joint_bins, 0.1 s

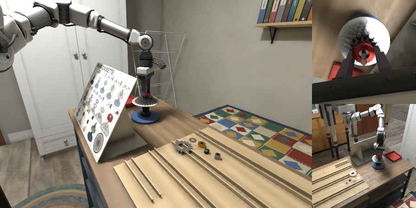R joints -55 113 107 101 69 70 -167, 747 61 144, 0 -1 -100, -79 -61 0, 43. Torso joints 686. Base. Camera 344 -548 377, 56 74 -38, 80 -60 3

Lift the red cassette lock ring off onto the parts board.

128 128 128 127 128 129 128 77 128 128 128 128
